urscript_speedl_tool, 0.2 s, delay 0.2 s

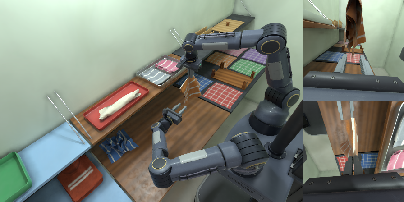R 172 580 809, 10 97 21, -73 -7 68, 3. L 116 768 741, 69 -4 72, 73 0 -69, 34. Base. Camera 1013, -7 69 73, 100 10 0

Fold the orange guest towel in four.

speedl(in_tool([0.000, 0.000, 0.000, 0.00, 0.00, 0.00]), a=5) # right
rq_move(253) # right
speedl(in_tool([0.001, -0.005, 0.078, 0.00, 0.26, -0.03]), a=5) # left
rq_move(177) # left
set_base([0.000, 0.000, 0.00])
